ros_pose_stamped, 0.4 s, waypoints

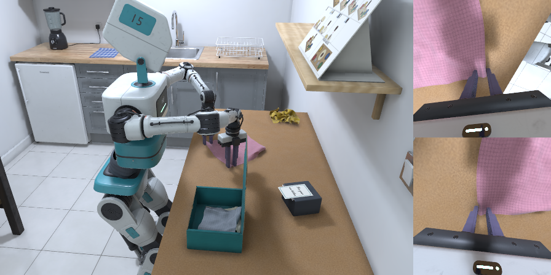R 447 65 814, 0 0 -100, 86 51 0, 25. L 314 276 813, 0 0 -100, -87 -50 0, 27. Base. Camera 456 -1297 1673, -8 88 -47, 100 10 0
right_pose: {position: {x: 0.4466, y: 0.0645, z: 0.8135}, orientation: {x: 0.493, y: 0.870, z: 0.001, w: 0.000}}
right_gripper: {position: 0.0245}
left_pose: {position: {x: 0.3141, y: 0.2757, z: 0.8135}, orientation: {x: -0.866, y: 0.500, z: -0.001, w: 0.001}}
left_gripper: {position: 0.0265}
base: {forward: 0.0000, left: 0.0000, turn_left: 0.000}

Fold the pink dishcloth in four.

right_pose: {position: {x: 0.4457, y: 0.0638, z: 0.8114}, orientation: {x: 0.492, y: 0.870, z: -0.002, w: -0.001}}
right_gripper: {position: 0.0202}
left_pose: {position: {x: 0.3134, y: 0.2753, z: 0.8115}, orientation: {x: -0.866, y: 0.500, z: -0.001, w: 0.000}}
left_gripper: {position: 0.0236}
base: {forward: -0.0001, left: 0.0000, turn_left: 0.000}
